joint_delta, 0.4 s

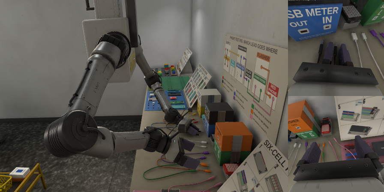R joints -27 68 -30 128 -45 -48 -78, 333 -360 178, 90 0 -44, 0 -100 0, 94. L joints 22 29 -81 90 -49 -38 -85, 423 52 22, 79 -42 -43, -47 -88 0, 19. Torso joints 527. Base. Camera 218 -995 681, -8 93 -37, 100 6 -6

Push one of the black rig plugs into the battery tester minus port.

R498502501500499500502500 L502499498500510499494481 B500500500
